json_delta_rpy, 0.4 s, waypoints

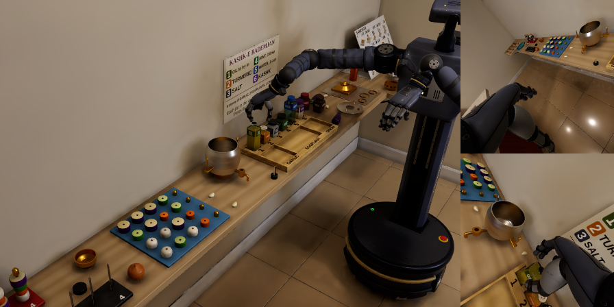R 566 -536 203, -1 0 -100, 54 -84 -1, 53, tips 15 13 125, 24 80 126, 6 81 126, -10 40 66, -21 39 60. L 544 15 368, 0 0 -100, -93 37 0, 96, tips 15 12 123, 21 -106 124, 4 -106 125, -13 -107 122, -28 -104 102. Base. Camera 2111 491 1192, -67 -51 -53, -61 79 1

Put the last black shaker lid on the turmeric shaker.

{"right": {"position": {"x": 1.4, "y": 0.2, "z": -1.2}, "rotation": {"roll": 0.0, "pitch": 0.1, "yaw": 0.0}, "index": {"index_x": 0.0, "index_y": 0.1, "index_z": 0.0}, "middle": {"middle_x": 0.0, "middle_y": 0.1, "middle_z": 0.0}, "ring": {"ring_x": -0.1, "ring_y": 0.2, "ring_z": -0.9}, "little": {"little_x": 0.3, "little_y": -0.1, "little_z": 0.1}}, "left": {"position": {"x": 1.9, "y": 0.0, "z": -1.0}, "rotation": {"roll": 0.0, "pitch": 0.1, "yaw": 0.1}}, "base": {"forward": 37.3, "left": 0.0, "turn_left": 0.0}}
